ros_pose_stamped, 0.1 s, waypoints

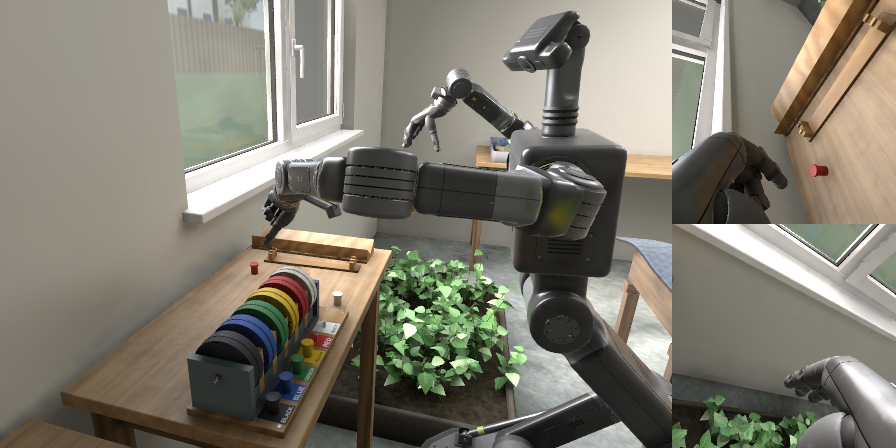R 331 -470 304, -1 0 -100, 91 -42 0, 96, tips 15 -12 123, 21 106 124, 4 106 125, -13 107 122, -28 104 102. L 608 90 163, 51 4 -86, -14 99 -4, 31, tips 15 -15 125, 15 -78 125, 7 -44 74, -10 -40 66, -21 -40 59. Base. Camera 191 988 534, 26 -91 -33, -96 -28 1
right_pose: {position: {x: 0.3305, y: -0.4704, z: 0.3042}, orientation: {x: -0.842, y: -0.539, z: 0.002, w: 0.002}}
right_gripper: {position: 0.0960}
right_thumb: {thumb_x: 0.0149, thumb_y: -0.0120, thumb_z: 0.1231}
right_index: {index_x: 0.0211, index_y: 0.1056, index_z: 0.1242}
right_middle: {middle_x: 0.0040, middle_y: 0.1063, middle_z: 0.1253}
right_ring: {ring_x: -0.0125, ring_y: 0.1067, ring_z: 0.1216}
right_little: {little_x: -0.0281, little_y: 0.1044, little_z: 0.1022}
left_pose: {position: {x: 0.6075, y: 0.0900, z: 0.1631}, orientation: {x: -0.071, y: 0.961, z: 0.002, w: 0.268}}
left_gripper: {position: 0.0307}
left_thumb: {thumb_x: 0.0150, thumb_y: -0.0151, thumb_z: 0.1246}
left_index: {index_x: 0.0150, index_y: -0.0781, index_z: 0.1252}
left_middle: {middle_x: 0.0065, middle_y: -0.0436, middle_z: 0.0744}
left_ring: {ring_x: -0.0101, ring_y: -0.0398, ring_z: 0.0662}
left_little: {little_x: -0.0212, little_y: -0.0395, little_z: 0.0594}
base: {forward: 0.0000, left: 0.0000, turn_left: 0.000}

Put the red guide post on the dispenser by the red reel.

right_pose: {position: {x: 0.3305, y: -0.4702, z: 0.3044}, orientation: {x: -0.842, y: -0.539, z: 0.002, w: 0.002}}
left_pose: {position: {x: 0.6812, y: 0.0176, z: 0.1459}, orientation: {x: -0.076, y: 0.959, z: 0.004, w: 0.272}}
left_gripper: {position: 0.0313}
left_thumb: {thumb_x: 0.0151, thumb_y: -0.0146, thumb_z: 0.1247}
left_index: {index_x: 0.0150, index_y: -0.0782, index_z: 0.1252}
left_middle: {middle_x: 0.0065, middle_y: -0.0436, middle_z: 0.0741}
left_ring: {ring_x: -0.0102, ring_y: -0.0397, ring_z: 0.0662}
left_little: {little_x: -0.0209, little_y: -0.0395, little_z: 0.0595}
base: {forward: 0.0000, left: -0.0001, turn_left: -0.001}
